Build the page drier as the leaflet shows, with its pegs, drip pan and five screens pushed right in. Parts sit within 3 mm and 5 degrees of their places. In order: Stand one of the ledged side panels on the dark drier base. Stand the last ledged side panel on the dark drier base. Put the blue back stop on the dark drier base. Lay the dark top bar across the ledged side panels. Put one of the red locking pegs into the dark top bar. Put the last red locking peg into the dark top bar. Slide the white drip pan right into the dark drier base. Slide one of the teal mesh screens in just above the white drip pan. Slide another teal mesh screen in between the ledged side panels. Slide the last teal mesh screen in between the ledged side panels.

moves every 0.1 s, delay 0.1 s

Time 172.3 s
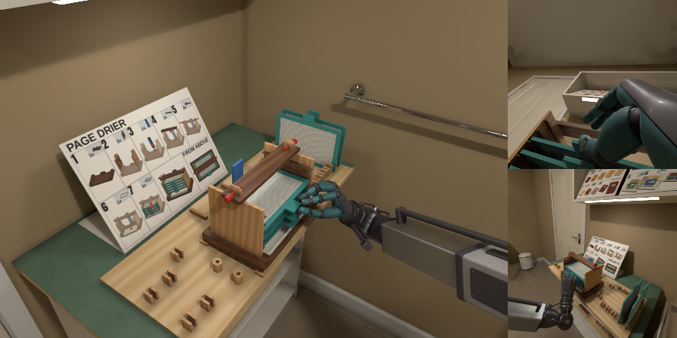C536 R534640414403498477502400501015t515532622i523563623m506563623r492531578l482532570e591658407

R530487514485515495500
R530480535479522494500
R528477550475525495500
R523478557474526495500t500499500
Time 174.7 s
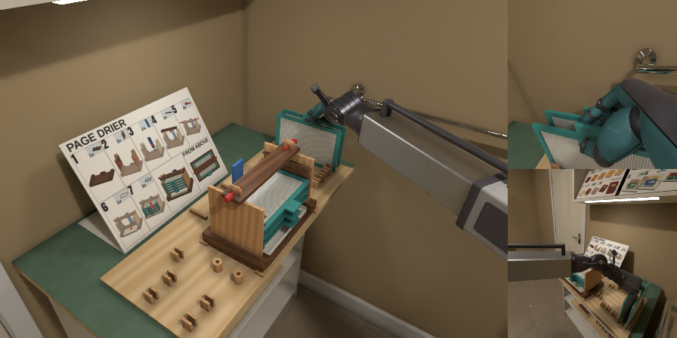C536 R545629506445570546555489583013t515533622i524560622m506561623r492531578l482532570e571600436

Rt500504500i500495499m500494500
Rt500504500i500496499m500494500
Rt500504500i500496499m500494500
Rt500503499i500499500m500498499
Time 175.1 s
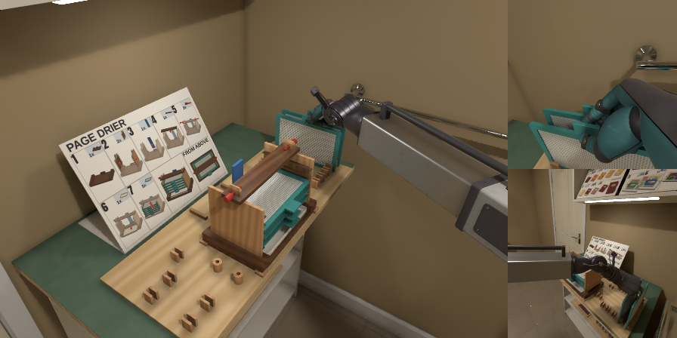C536 R545629506445570546555489583004t515536622i524556621m506555623r492531578l482532570e571600436

Rt502512495i499495499m499495497r500499497l501500498
Rt503521490i498491497m499491494r500499496l502499496
Rt503522489i497489496m499489494r500499496
Rt503523489i497488495m499488494r500499496l502499496
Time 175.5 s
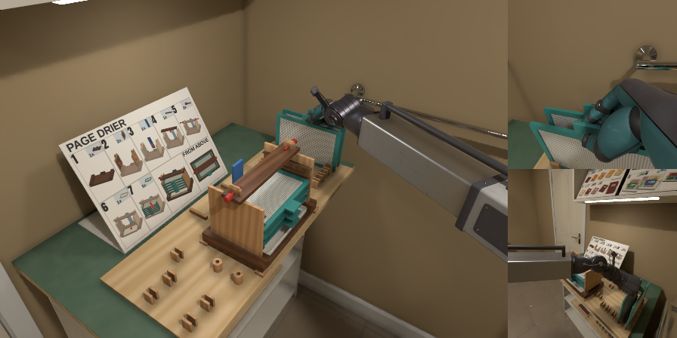C536 R545629506445570546555489583001t515539621i524555621m506554622r492531575l483531567e571600436

R500498500t503522490r500499496l502499496
R499487500i498488496r500499496l501499496
R499474498r500499496l501499496
R501468490503499502500r500499496
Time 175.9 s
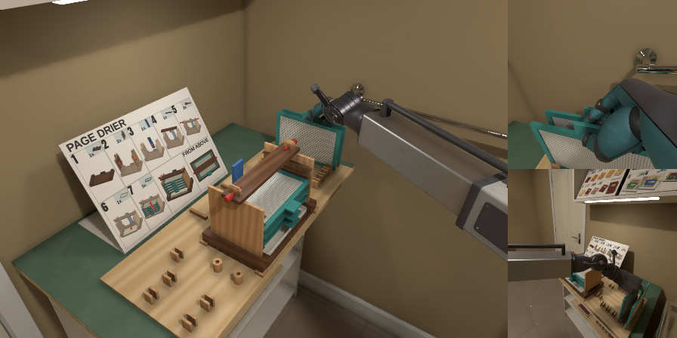C536 R545624505445570546555489583001t515539621i523554621m506554623r492529571l484530562e571595436

R504468479507496505500r500499496l501500497
R510469463514492506500t503523489i498490496r500499496
R517471450521489506500
R522475443526487506500r500500496l500501499
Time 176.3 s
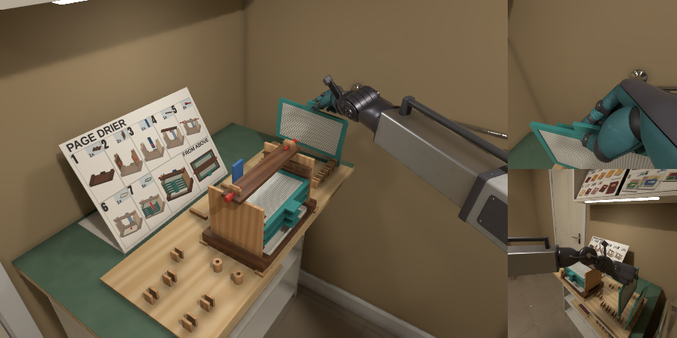C536 R549611492436557551548478585000t515538622i523554621m506554622r492528568l484530559e580593419

R524479441528486506500
R524482444530486506500
R523485448531487506500r499500497l500501499
R523486451532489507500
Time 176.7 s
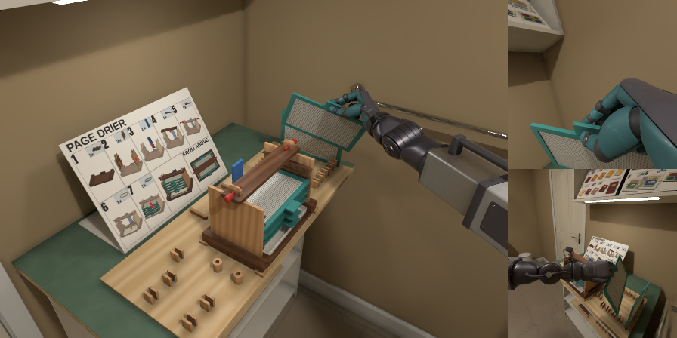C536 R557602471423533555536451579000t515538622i523554621m506554622r492528566l483530558e594600401

R521487452531490507500
R519489452531490507500
R517493452531489507500
R515499447531487506500
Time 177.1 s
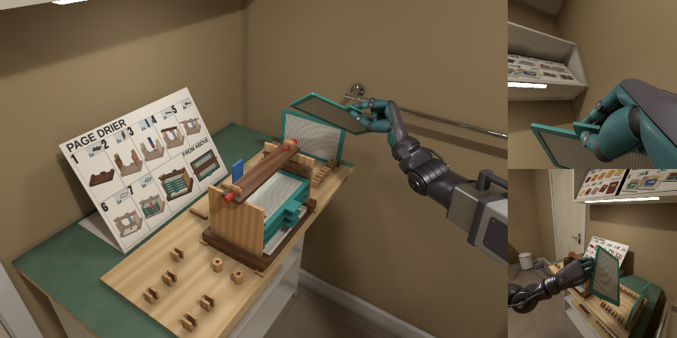C536 R566595448413497550532421552000t515538622i523554621m506553622r492528564l483531556e609616387

R514505443530486505500
R511513440527486504500
R509519440523485503500
R505526441520484501500
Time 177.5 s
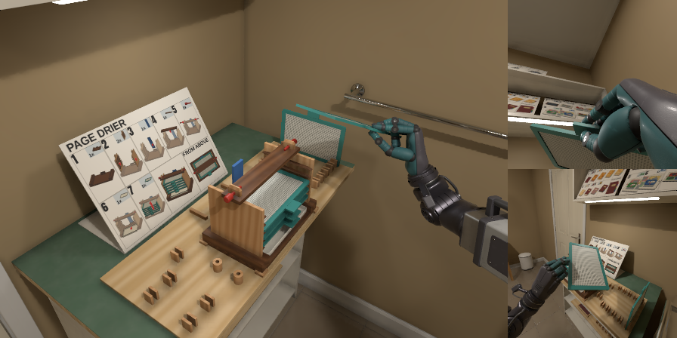C536 R571598425408479532530409527000t515538622i523554621m506553622r492528564l483531556e615626383

R502531443517484499500
R498538447514484496500
R495543451512484494500
R490548458511485492500
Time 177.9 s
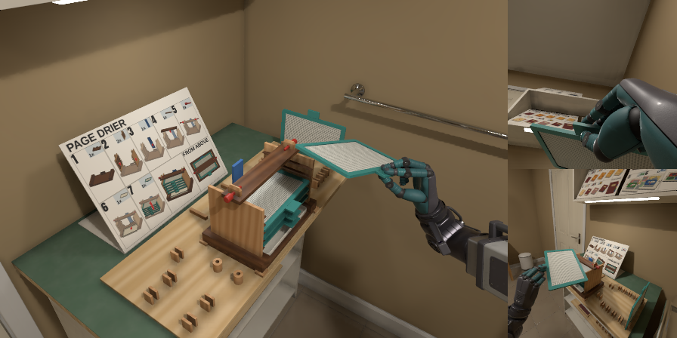C536 R572613398403478504523403511000t515538622i523554621m506553622r492528564l483531556e619641375

R486550464510487490500
R483545477508491489500
R483536489507495490500
R489521497505497493500
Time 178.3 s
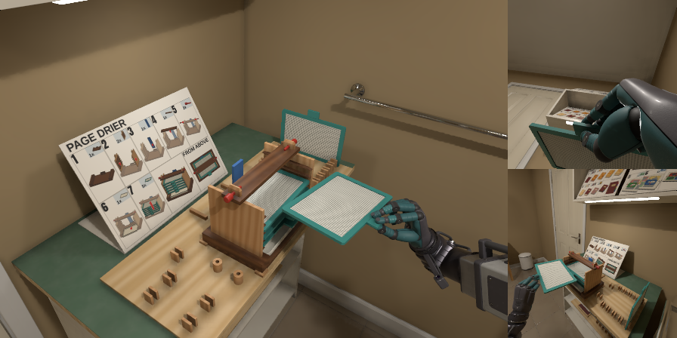C536 R566631387401491491509400501000t515538622i523554621m506553622r492528564l483531556e618651374

R495508500
R499502501
hold
hold
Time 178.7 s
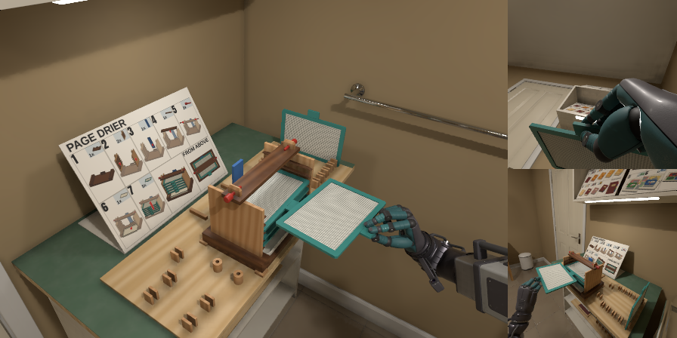C536 R565634387401493489507400499000t515538622i523554621m506553622r492528564l483531556e617651375

R499500501
hold
R498500502
Rt502523489m500490495
R499500501
hold
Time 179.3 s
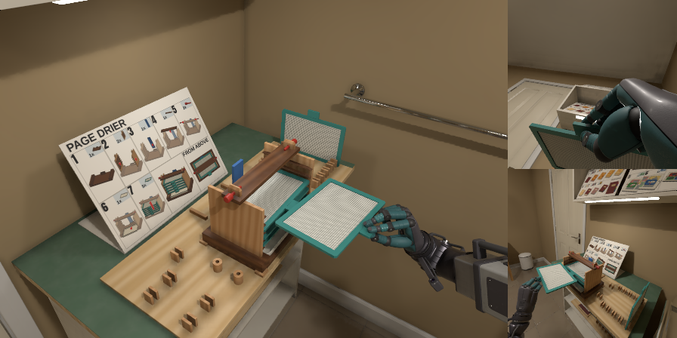C536 R564634387401494489506400499000t515538622i523554621m506554623r492528564l483531556e617651376

hold
R496500505499500498500
R492499509498499496500
R489499511498499496500
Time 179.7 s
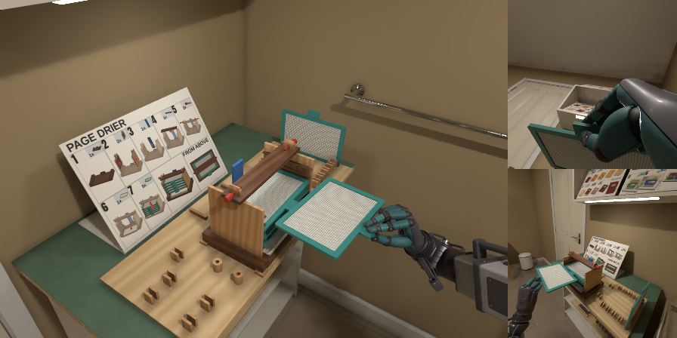C536 R564634388401495489505400500000t515538622i523554621m507554623r492528564l483531556e617651376

R489500510
R488501508
R489500508
R493500505
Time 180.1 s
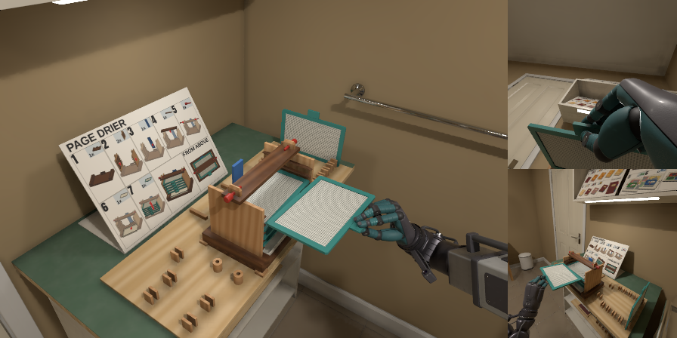C536 R559634392401498488502400502000t515538622i523554621m507554623r492528564l483531556e613650380

R497500502
hold
hold
hold
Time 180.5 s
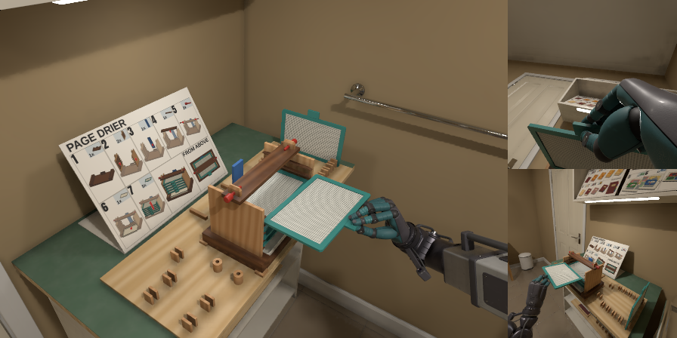C536 R558633392401498489502400502000t515538622i523554621m507554623r492528564l483531556e613650380

hold
R500500501
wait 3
R498501500t503524488
R497501499499500500500
R496501499
R496501500499500501500
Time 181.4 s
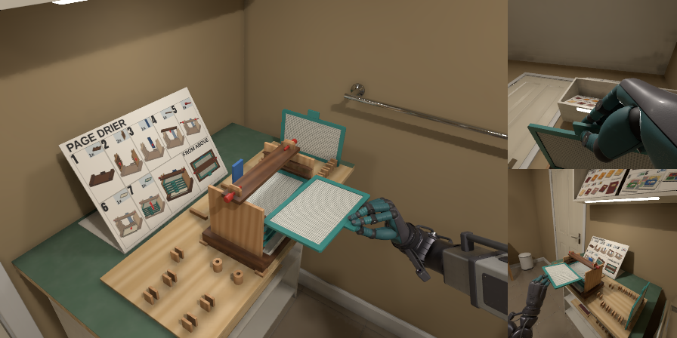C536 R557634392401498488502400503000t515538621i523554621m507554623r492528564l483531556e612650380

R497501503499499501500
R498501506500497500500
R498500508500496500500
R498500509500496500500
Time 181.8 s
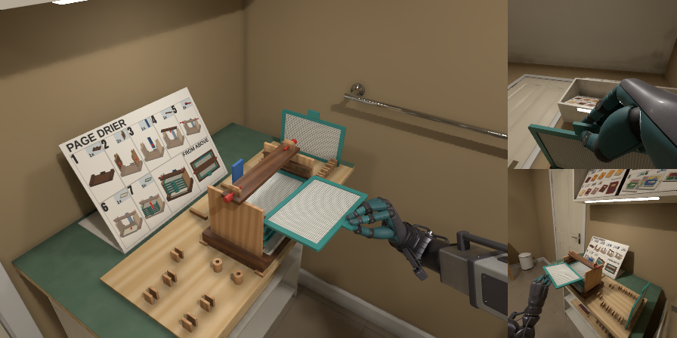C536 R556634393401497486502400503000t515538621i523554621m507554623r492528564l483531556e611651381

R498500509500496500500
R498500509500496500500
R496500508
R495500507500499500500
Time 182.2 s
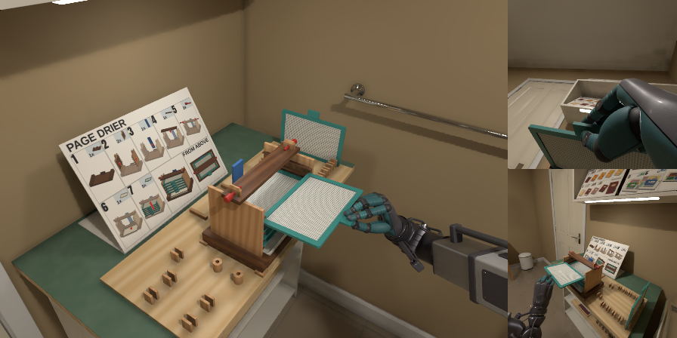C536 R555634397402497480502400503000t515538621i523554621m507554623r492528564l483531556e609652388

R495500506500499500500
R496500506
R497500504
hold
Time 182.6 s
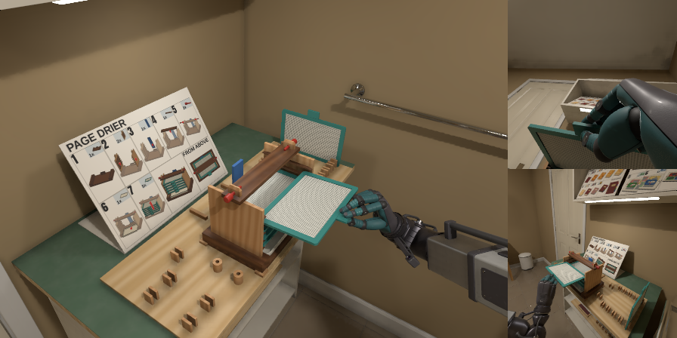C536 R554634399402497479502400503000t515538621i523554621m507554623r492528564l483531556e608652390

hold
hold
R489501508
R479501515499499500500
R474501519
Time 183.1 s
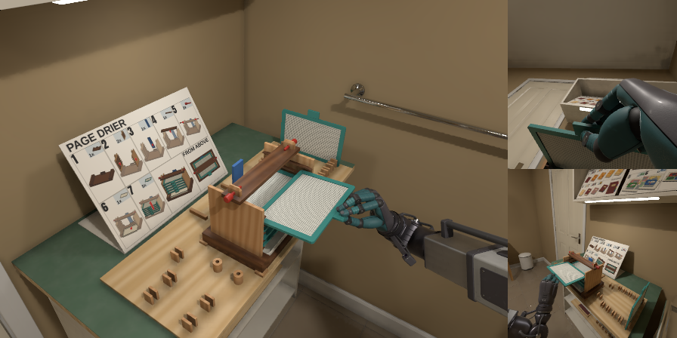C536 R550634401402497479502400504000t515538621i523554621m507554623r492528564l483531556e604652394

R475502519
R475502519
R475502518499500499500t504524488i498491497m498489494
R477506516
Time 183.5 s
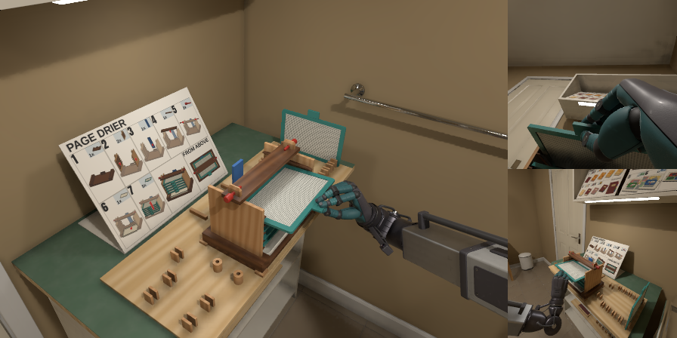C536 R539635409403497478502400504000t515538621i523554621m507554623r492528564l483531556e595653401

R481509513t503518492i499493498m498491496
R489507508t501506498i500498500m500497499r500500499
R496503503t500499500i500501500m501500500r500500501
Rm501500500r499500500
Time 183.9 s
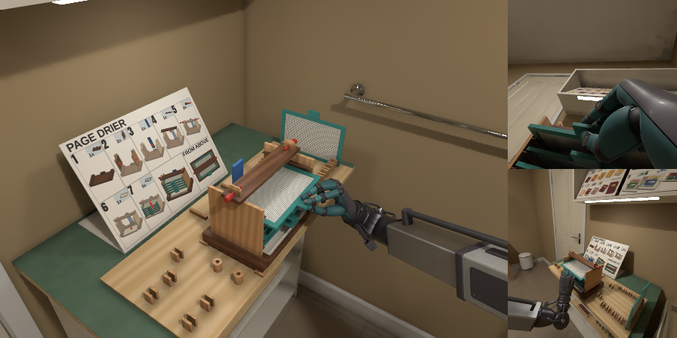C536 R534637413402498478501400505002t515537622i524554621m507555623r492528564l483531556e591656405

Rt500500499i500501500m500501499r500500499
Rt500500499i500501500r500500499
Rt500498500i500503501m500503500
Rt501494500i500507502m500508500r500500503l500499504
Rm500507500r500501506l499500505
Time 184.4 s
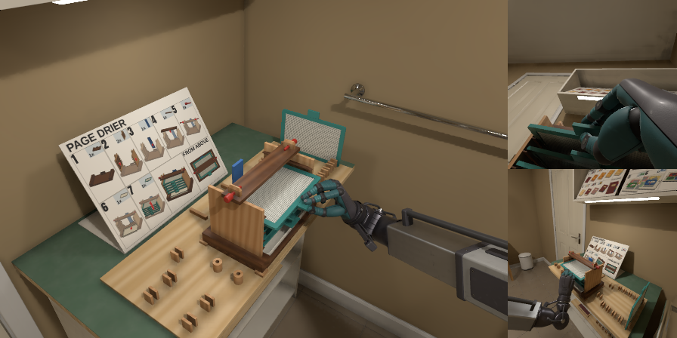C536 R534637412402498478501400505006t514535621i524556621m507556623r492528565l483531556e591656405

Rt500497500i500505501l500501510
Rt500501500m499501500l500500507
Rr500501504l500501505
R501500500
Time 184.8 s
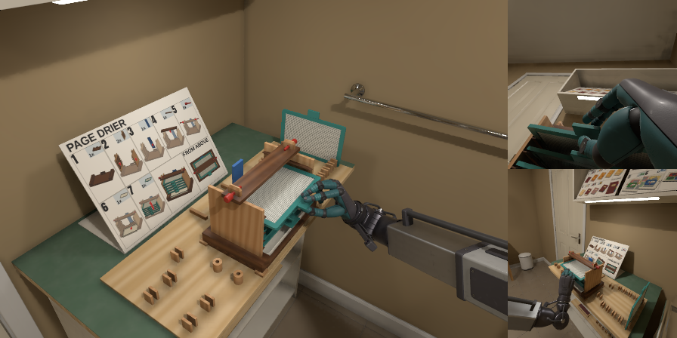C536 R534637412402498478501400505017t515531622i524563623m507563623r492529571l482531564e591656405

R506500496r499501503l500501502
R513500492r499501503l500501502
R517500491r499501503l500501502
R516498492r500501503l500501502
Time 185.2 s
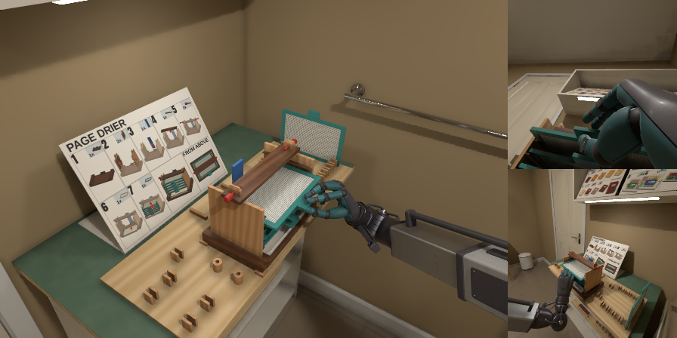C536 R538637410402498478501400505016t515532622i524563623m506563623r491531576l482532567e595655402

R509494495
R502491499l500500501
R492493506l501500502
R484498511
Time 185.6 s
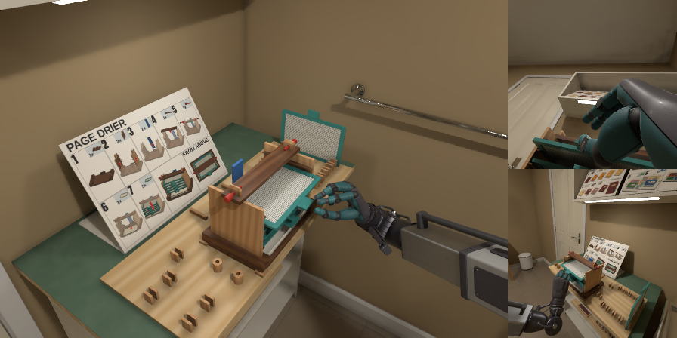C536 R541634409402498478501400505015t515532622i524563623m506563623r491531578l482533569e596653401

R483500512
R486500510l500500501
R490500508
R492500506
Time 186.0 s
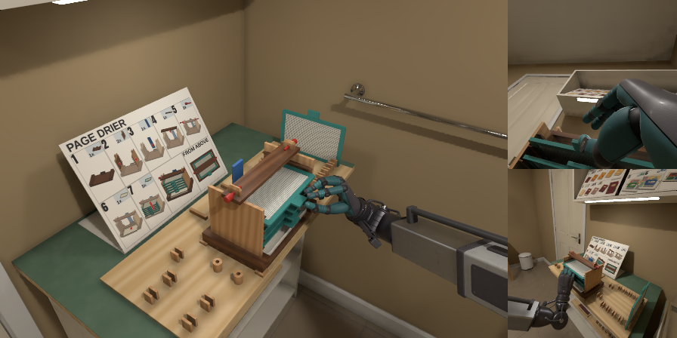C536 R535634412403498478501400505015t515532622i524563623m506563623r491532579l482532570e592653405

hold
R498500501
hold
hold
R511498498497504498500
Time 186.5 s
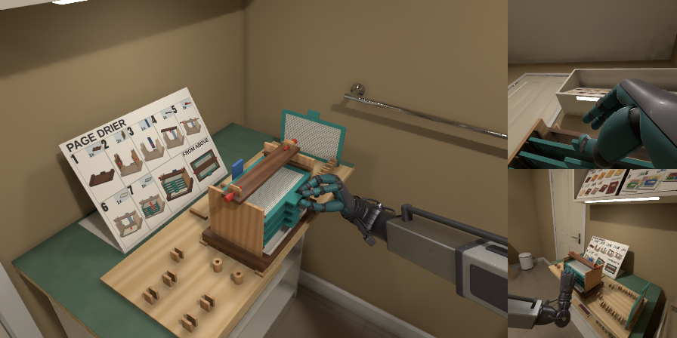C536 R533634414402498478501400505015t515532622i524563623m506563623r491532579l482532570e590653406

R522495498493509496500
R529488515486518494500
R528483536481525492500
R526481552478528492500
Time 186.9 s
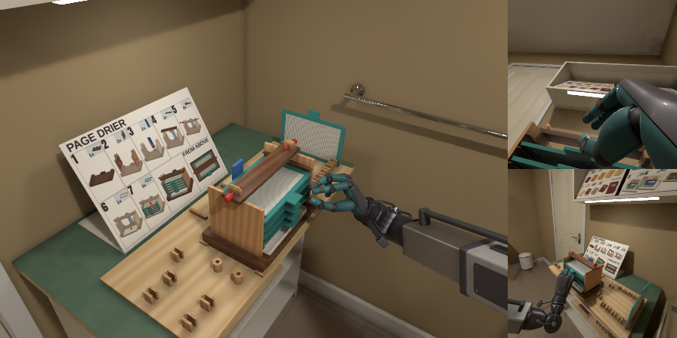C536 R540632416400501491497401515015t515532622i524563623m506563623r491532579l482532570e599649398

R522482560477528494500t500499500
R518484565477527495500
R513486567476527495500
R507488569475526496500
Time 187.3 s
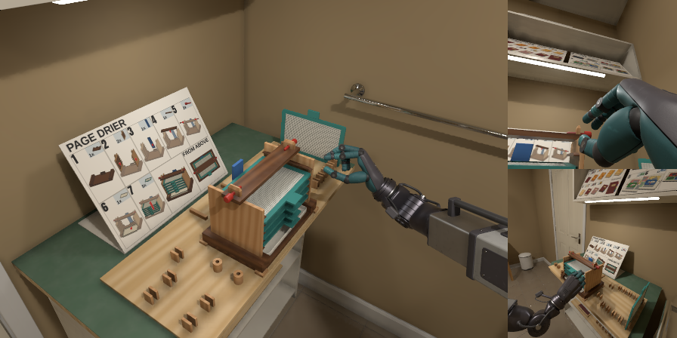C536 R551624444406516530501413550016t515532622i524563623m506563623r491532579l482532570e606632396

R501490570475525497500
R498491571474524497500
R497490571473523497500
R498489572472524498500
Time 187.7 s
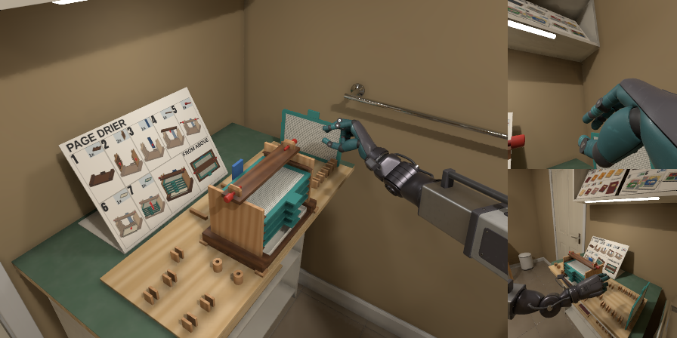C536 R552621474420535550519436575016t515531622i524563623m506563623r491532579l482532570e596617409

R498489572471524499500
R497494570470522499500
R497498565470520499500
R494506548474516498500
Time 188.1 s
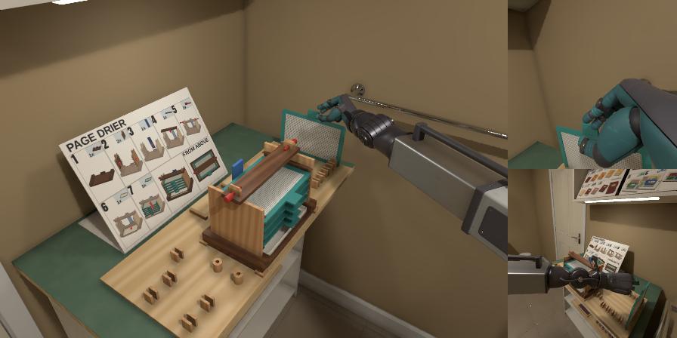C536 R552619499435555553540466585016t515531622i524563623m506563623r491532579l482532570e585603426

R494511529480512498500
R496508513489507499500
R498502505496503499500
hold
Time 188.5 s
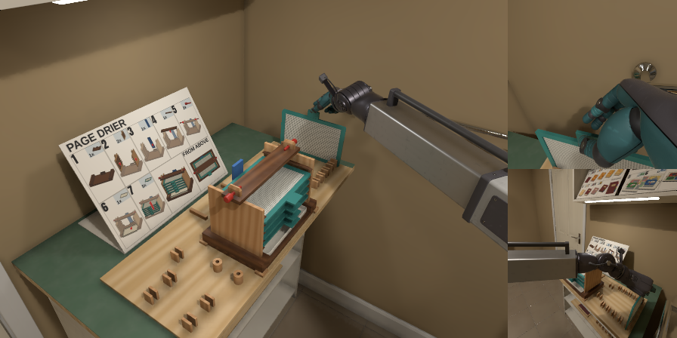C536 R550623513445570545555490583016t515531622i524563623m506563623r491532579l482532570e575594443

hold
R499500500
hold
R500507501
R500519502
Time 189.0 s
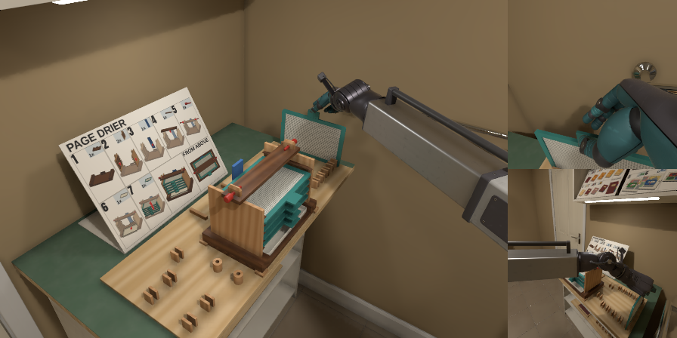C536 R550623513445570545555490583016t515531622i524563623m506563623r491532579l482532570e575594443

R500522503t500503500i500496499m500497500
R500514502t500504500i500494499m500495500
Rt500504500i500496499
Rt500504500i500499500m500495500
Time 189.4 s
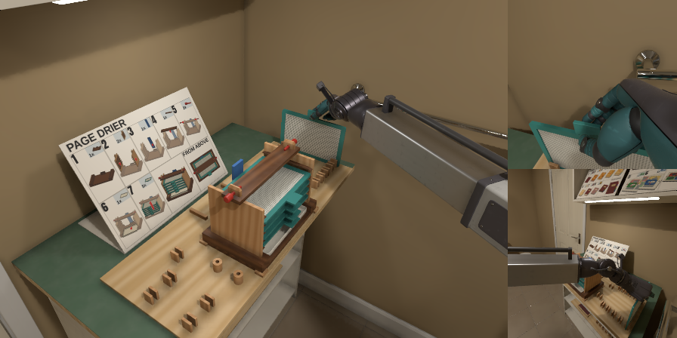C536 R550629514445570545555490583010t515534622i524559622m506560623r491532579l482532570e575600444

Rt500503500i500498499m500495500
Rt500503500i500496499m500495500
Rt500504500i500497499m500495500
Rt500499500i500502501m500500499
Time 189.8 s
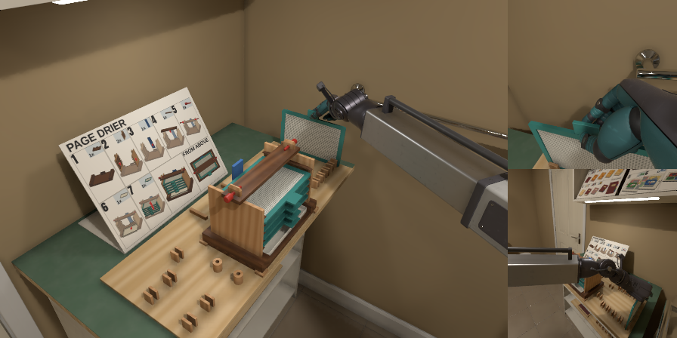C536 R551629514445570545555489583004t515536622i524556621m506555623r491532579l482532570e575600444

R499500500t500506498i500505501m500497498r500500499
Rt501515494i499500500m499493496r500499496l501499497
Rt503522490i498493498m499488494l501499496
Rt503521489m499487493r500499496l502499496
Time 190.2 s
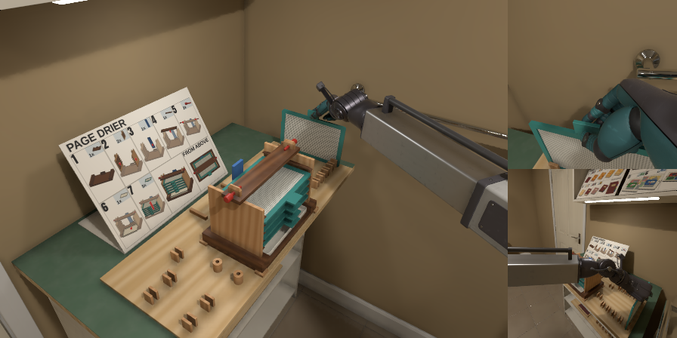C536 R550629514445570545555489583001t515540621i523557622m506555623r492531576l482531567e575600444

Rt503521490i499492497m499484492r500499496l502500496
Ri499493498r500499496l502500496
Rr500499496l501499496
R500499499r500499496l500499496
Rr500499496l500499496
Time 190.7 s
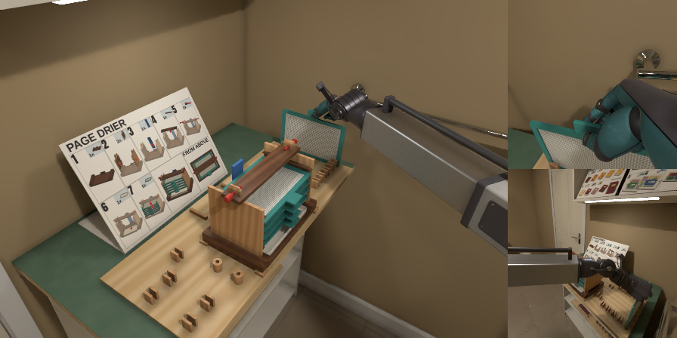C536 R550629514445570545555489583001t515540621i523556622m504555623r492530572l484531562e575600444

hold
Rr500499496l500500498
hold
R499497500t503521490r500500496l500501499
R499486500
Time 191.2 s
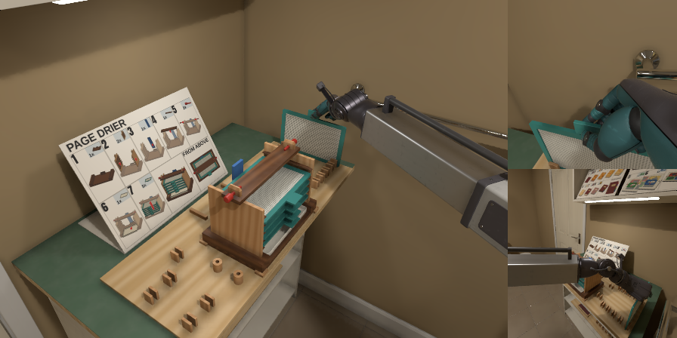C536 R550629514445570545555489583001t515540621i522556622m504554623r492528567l483530558e575599443

R499473498501500500500
R501466490507497500500r500500497l501500500
R505467479514492500500
R511469463523488501500
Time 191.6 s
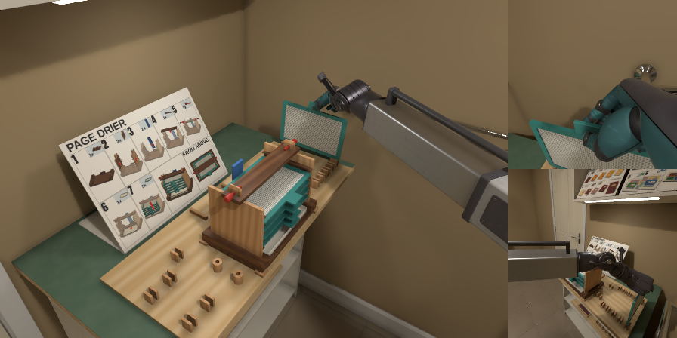C536 R551618511444567548553484584000t515540621i522557622m504553623r492529565l483531557e578592438

R516472449529486503500
R519477440531484505500
R519482437531484506500
R520485436532485508500t501521490i499492498m501487493
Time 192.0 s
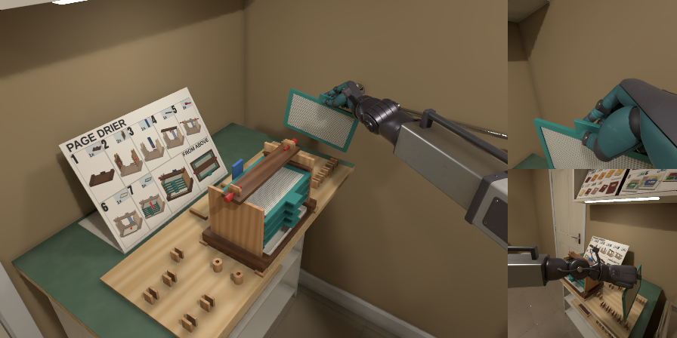C536 R557606490431544558537453580000t516540621i522557622m504553623r492529565l483531556e595602413

R519487435532485509500
R519488435532485509500
R518488434531485509500
R517491433530486508500
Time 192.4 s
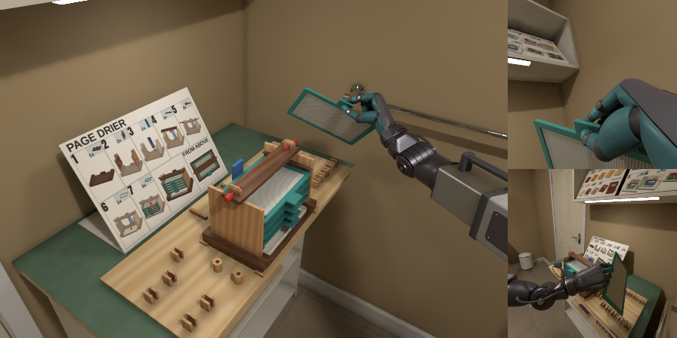C536 R565599463417509554530425559000t516540621i522557622m504553623r492529565l483531556e608616396

R515495432529486507500
R513502431527485506500t500521490l500500501
R511508431525484505500
R507516432522483503500
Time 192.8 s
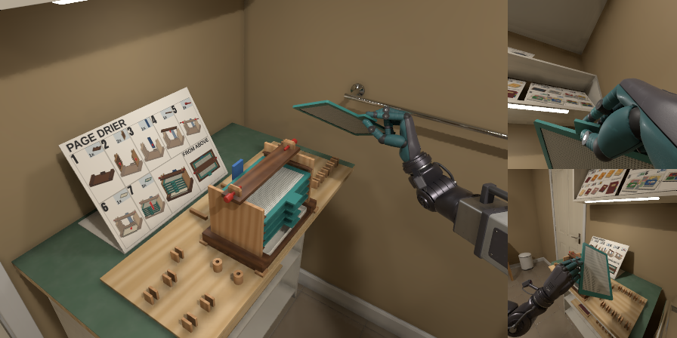C536 R571597434408483536529409531000t516540621i522557622m504553623r492529565l483531556e616626386

R503523434519483501500
R499530438516482499500
R496535440515482497500t499520490
R491542445513483494500
